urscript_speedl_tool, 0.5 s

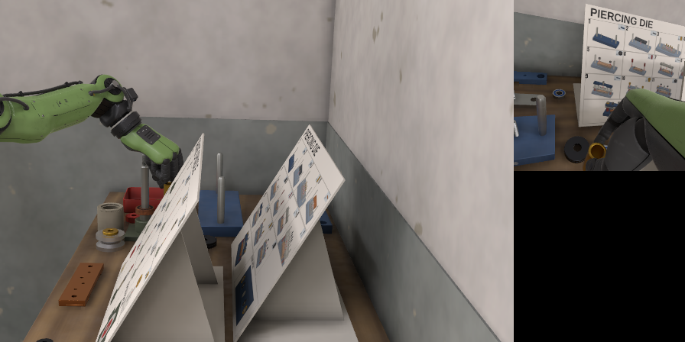R -165 385 1362, 15 94 30, 89 0 -46, 9, tips 15 30 124, 16 63 126, 7 45 63, -10 42 56. Base. Camera 518, 1 25 97, 100 -3 0

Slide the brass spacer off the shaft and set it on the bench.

speedl(in_tool([-0.049, 0.002, 0.135, 0.12, 0.00, -0.34]), a=5)
rq_move(255)
set_thumb([0.002, 0.001, 0.000])
set_index([0.000, 0.000, 0.000])
set_middle([0.000, 0.000, 0.000])
set_ring([0.000, 0.000, 0.000])
set_base([0.000, 0.000, 0.000])
